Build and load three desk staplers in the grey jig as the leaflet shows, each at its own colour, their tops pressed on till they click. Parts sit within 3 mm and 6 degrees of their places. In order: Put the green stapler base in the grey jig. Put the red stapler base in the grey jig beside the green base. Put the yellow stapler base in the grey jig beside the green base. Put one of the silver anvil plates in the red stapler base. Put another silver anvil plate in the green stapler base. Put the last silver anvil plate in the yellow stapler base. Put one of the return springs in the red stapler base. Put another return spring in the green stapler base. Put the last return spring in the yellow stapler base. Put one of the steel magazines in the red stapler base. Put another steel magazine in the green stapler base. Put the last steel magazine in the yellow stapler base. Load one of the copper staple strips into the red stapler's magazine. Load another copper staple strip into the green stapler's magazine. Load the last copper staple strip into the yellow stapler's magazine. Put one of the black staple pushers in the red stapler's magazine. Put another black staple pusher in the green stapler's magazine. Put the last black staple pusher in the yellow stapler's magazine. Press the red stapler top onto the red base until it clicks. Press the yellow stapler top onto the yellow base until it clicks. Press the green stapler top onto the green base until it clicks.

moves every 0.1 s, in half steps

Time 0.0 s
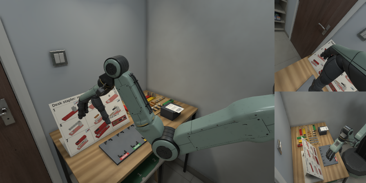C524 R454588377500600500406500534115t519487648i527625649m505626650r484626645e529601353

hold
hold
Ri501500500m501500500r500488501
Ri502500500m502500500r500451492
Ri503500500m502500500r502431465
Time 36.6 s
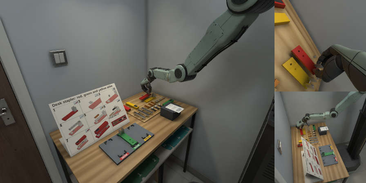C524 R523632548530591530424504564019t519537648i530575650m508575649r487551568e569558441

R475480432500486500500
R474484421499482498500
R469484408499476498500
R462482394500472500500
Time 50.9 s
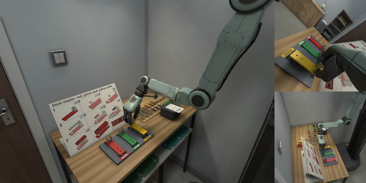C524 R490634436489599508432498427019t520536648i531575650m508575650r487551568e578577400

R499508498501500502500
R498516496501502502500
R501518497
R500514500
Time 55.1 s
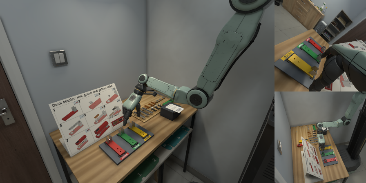C524 R490632435492600504432498427079t519489648i522623649m507552595r487548579e576576401

Ri497504499m501499493
Rm500500495
Ri499500500
R500498500t500501500i500499500
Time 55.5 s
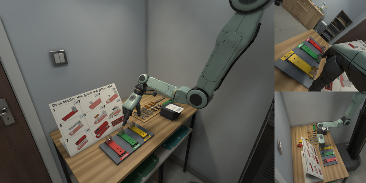C524 R490632435492600504432498427082t519487648i520624649m507552589r487548579e576576401

R507492512500506500500t500504501i500496501
R516484530499514498500t500507501i500492501
R528484549499530498500t500509501i500491501
R537488566496550497500t500510500i500490500
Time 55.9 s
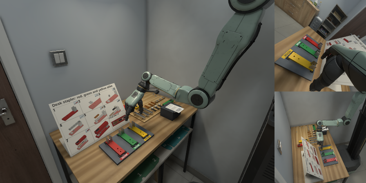C524 R495629443494600504420498440067t519497649i520614650m507552589r487548579e578577402

R540494571496562497500t500510500i500490500
R538498571496566497500t500510500i500490500
R537502566496566497500t500509499i500490496
R535502565496564497500t500510494i500490490
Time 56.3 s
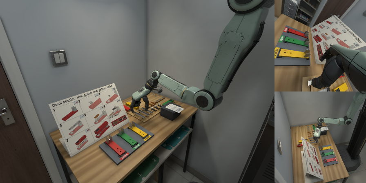C524 R502628457497600502402498480050t519508649i520601649m507552589r487548579e585578399

R535504561496564497500t501511486i501491485
R534504559497566499500t502510484i502492485
R534506559497566499500t502506488i502492491
R534506559496566500500t501506493i501491497
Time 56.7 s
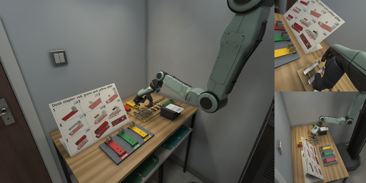C524 R511629472498600499406499534029t522522631i522587631m507552589r487548579e588579395

R533506557496566502500t500508497i501490500
R534506555498566501500t501510498i501495500
R534506555498568501500t501507499i501495499
R532506556499566503500t500502500i500497500
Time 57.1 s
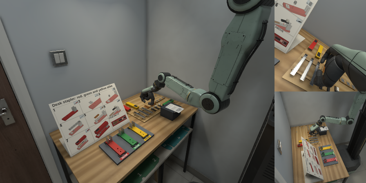C524 R518631484495600496435500576014t523532629i523579630m507552589r487548579e590579393

R533508557499566503500t499500500
R534508556499566503500t500501500i500499500
R534510556499566503500t500502500
R534510556499566503500t501503499i501496498r500500499
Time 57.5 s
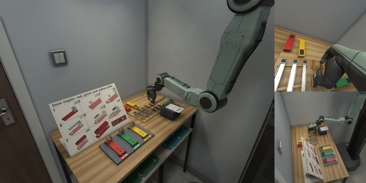C524 R526633496491600498479500598012t522533629i523578631m507552589r487548579e588579396

R534510556499566503500t500501500i500499500r500500501
R534512556502566504500t500501500i500501500r500500501
R535514558502566504500
R536516560502566504500
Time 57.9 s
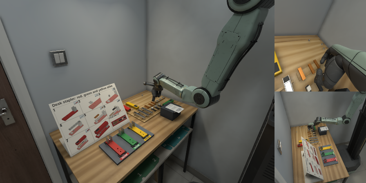C524 R534635509486599503529501596011t522535629i524578630m507552589r487548580e584577403

R538516563502566504500
R539520565503564501500
R535524558503556501500
R530524548503546501500
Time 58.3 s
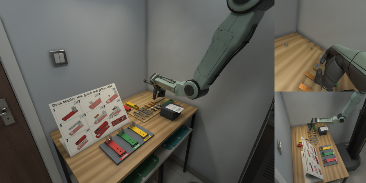C524 R542640523487599510567502574011t522535629i524578630m507552589r487548580e576572416

R519526531502528499500
R508526514502512499500
R505518504
hold
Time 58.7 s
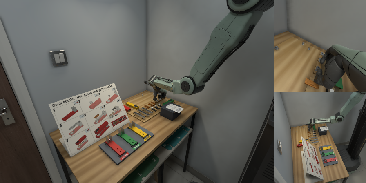C524 R544645526488598512574501567011t522535629i524578630m507552589r487548580e573569423

hold
hold
R499510498
R499518498
R498520501
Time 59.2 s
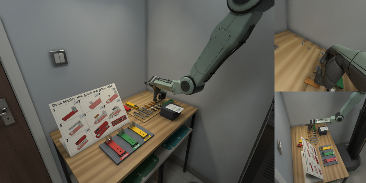C524 R544647526488599512574501567011t522535629i524578630m507552589r487548580e573569423

R498516501
R500512500
R502510499
hold
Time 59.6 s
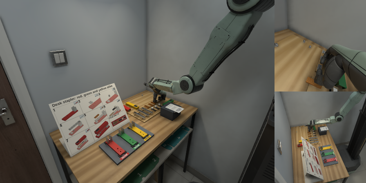C524 R544649526488598513574500567011t522535628i524578630m507552589r487548580e572568424

hold
Ri499500501
hold
Rt500501500i500499501
Rt500505500i500496500
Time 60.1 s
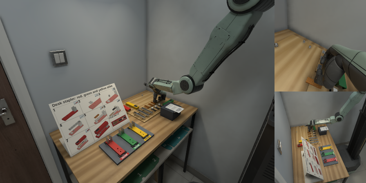C524 R544649526488598513574500568010t522535628i523577630m507552589r487548580e572569424

hold
Ri501495500
Rt500498500i501495500
Rt500499499i500499499r500500499
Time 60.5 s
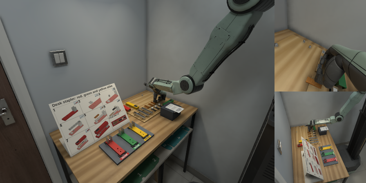C524 R544649526488598513574500568006t522537629i524573631m507552589r487548580e572569424

Rt500503498i500496498m501500498r500500497
Rt501508497i501494497m501500496r500500496
Rt501509497i501493497r500500496
Rt501510496i502491496m500500496r500500496
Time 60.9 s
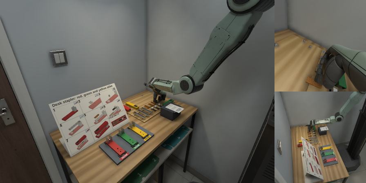C524 R544649526488598513574500568006t522537628i524573630m508552585r487548575e572569424

Rm500500496r500500497
Rt501510496m500500496r500500497
Ri501491496m500500496r500501497
hold
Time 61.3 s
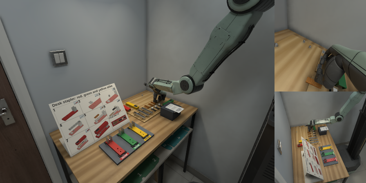C524 R544649526488598513574500568006t523537628i524573630m508552580r487549571e572569424

Rm500500496r500501497
hold
hold
R499486498m500502499r500501498
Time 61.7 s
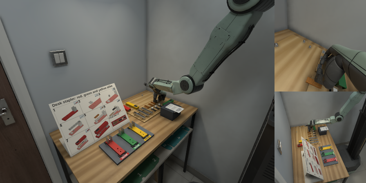C524 R544649526488598513574500568006t523537629i524573631m508553577r487550569e572569424

R499468494
R488456473
R473454444
R459464415
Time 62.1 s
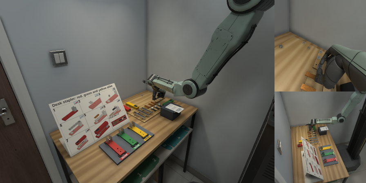C524 R541641520488598513574500567007t523537629i524573631m508554576r487551567e574572417

R449474396498500501500
R446484386
R446490386
R446494386
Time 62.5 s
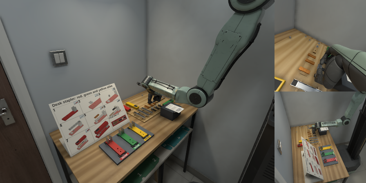C524 R530636496488598513574501567007t523537629i524573631m508554576r487551567e577576403

R444494387
R445498384
R445500384496498502500
R445500384
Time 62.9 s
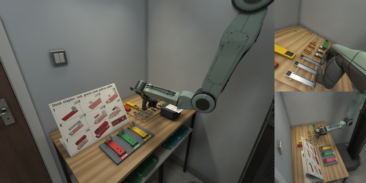C524 R517635468487598513574501568007t523537629i524573631m508554576r487551567e579578394

R444500387
R446504386
R445504384
R444504385496500502500
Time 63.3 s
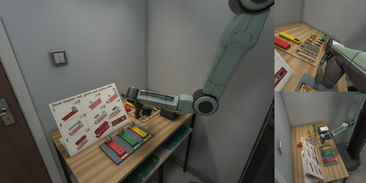C524 R505636443487598512573501568007t523537629i524573631m508554576r487551567e577578390

R444506385
R444508385496498500500
R445508384496498500500
R446508386
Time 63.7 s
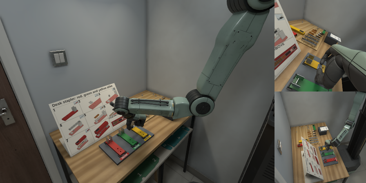C524 R493637418486598512573502568007t523537629i524573631m508554576r487551567e569576385

R446512386496500502500
R446514386
R445516389
R454518404
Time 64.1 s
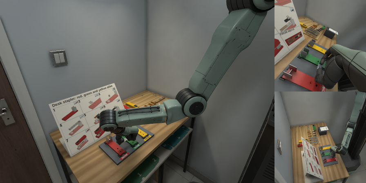C524 R482641394486598511573503568007t523537629i524573631m508554576r487551567e556572378

R464520424
R478524455
R489524479
R496514493
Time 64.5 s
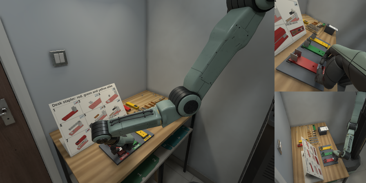C524 R478646386486598511573503568007t523537629i524573631m508554576r487551567e548567373

hold
hold
hold
R502502499502500499500
R502506499504502500500
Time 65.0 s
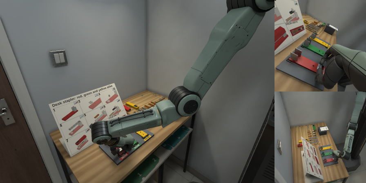C524 R478646385486598511573503568007t523537629i524573631m508554576r487551567e548567373

R502506499504502500500
R500504500
R500504500
R501504502
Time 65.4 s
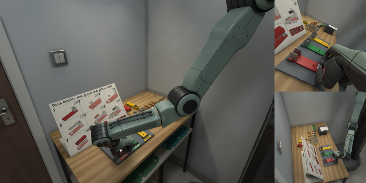C524 R478647385486598513574502568007t523537629i524573631m508554576r487551567e547566372

R501506502
R500506500
hold
hold
hold
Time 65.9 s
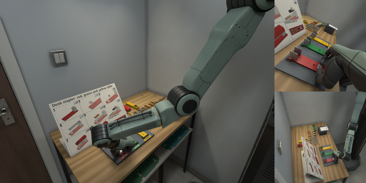C524 R478648385486598513574502568007t523537629i524573631m508554576r487551567e546566372

Rt500505498i501495498
R500498500t500500499i500499500
Rt500499500i500501500
hold
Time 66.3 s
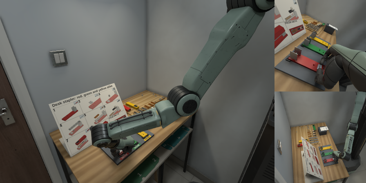C524 R478648385486598513574502568008t522536628i524573631m508554576r487551567e546566372

Rt500498501i500502500
Rt500497500i499505500m500499505r500499505
Rt500499500m500500507r500497507
Rm500500507r500498508
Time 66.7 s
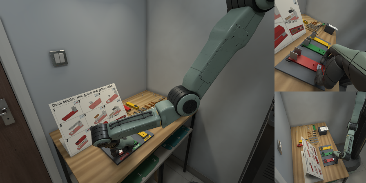C524 R478648385486598513574502568012t522534629i523578631m508554582r487548573e546566372

R500496500t500501500m500500507r500499507
R500484500m500499506
R503472505
R513466534m499499502r500501501
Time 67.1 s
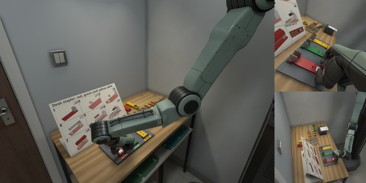C524 R479643387486598513574502568011t522535629i523578631m508553589r487548579e548567373

R526470566
R537476591m500500501r500500501
R546482607503500501500
R550488612
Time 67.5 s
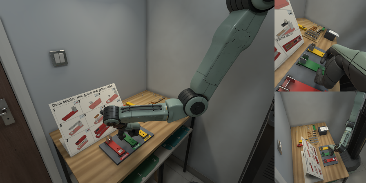C524 R487638407486598513574502568011t522535629i523578631m508552589r487548580e559573380

R550490612503500501500
R551490613
R551492613
R553496612504500503500
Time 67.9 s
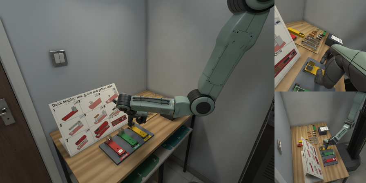C524 R498636432485598513573503568011t522535629i523578631m508553590r487548580e570576387

R553496612505500502500
R555496611
R555496611
R555498611505502502500
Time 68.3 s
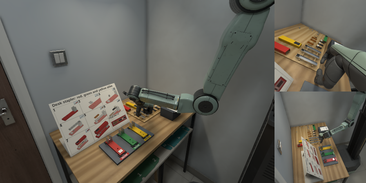C524 R509635456484598514573502568011t522535629i523578631m508553590r487548580e578578391

R555500611
R556500610
R557500612503500501500
R559502611
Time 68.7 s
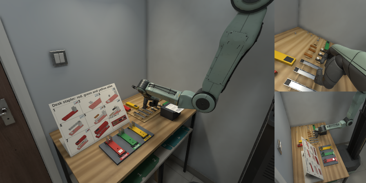C524 R522635480483597515574503568011t522535629i523578631m508553590r487548580e580578395

R558502610504500500500
R558502610505500502500
R558504610
R562508608
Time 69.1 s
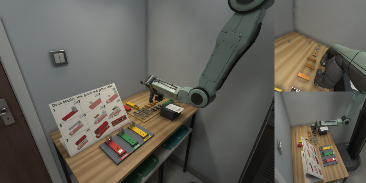C524 R534636504482597516573502568011t522535629i523578631m508553590r487548580e579577403

R562508608
R562512608
R560516604503502501500
R550520586
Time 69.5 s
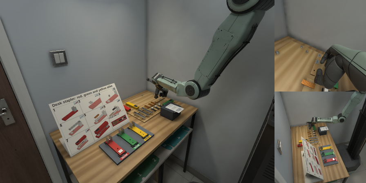C524 R547639527482597516574503567011t522535629i523578631m508553590r487548580e578573416

R540524567504500500500
R525526539
R511524517
R502516504i500499500
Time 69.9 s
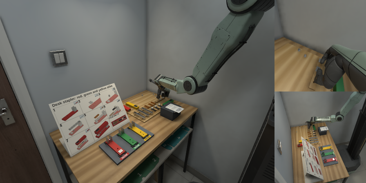C524 R552645534482597518573502568011t522535629i523578631m508553590r487548580e577570424

hold
hold
hold
R500510500
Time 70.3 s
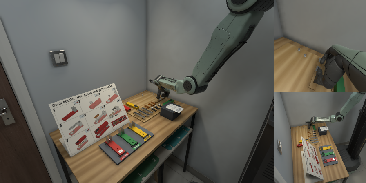C524 R552645534482597518574501568011t522535629i523578631m508553590r487548580e577570424

R500520500500498500500
R500520500
R501516502
R501512502
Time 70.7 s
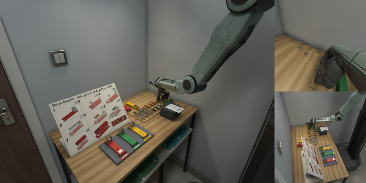C524 R552649534482597518573501568011t522535629i523577631m508553590r487548580e577569425

R500508500
R499508498i500501500
hold
hold
Rt500501500i500499501
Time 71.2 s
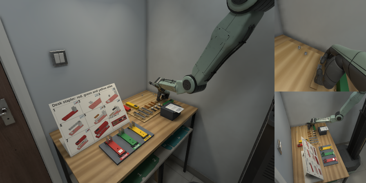C524 R552649534482597519573501568010t522535628i524577630m508553590r487548580e577569425

Rt500505500i500496501
hold
Rt500501500i501496500
Rt500498500i501495500
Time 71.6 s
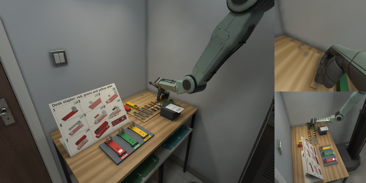C524 R552649534482597519573501568006t522537628i524573631m508553590r487548580e577569425

Rt500499500i500499500
Rt500504498i500496498m500500498r500500498
Rt501509497i501494497m500499496r500500496
Rt501509496i501492496
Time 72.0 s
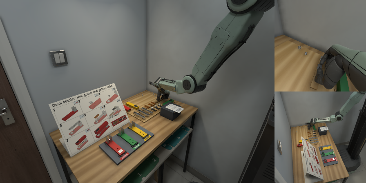C524 R552649535482597519573501568006t522537628i524572631m508552588r487548578e577569426

R501506497t501510496i502491496m500500496r500500496
Rm500500496r500500497
Rm500500496r500500497
Rm500500496r500501497
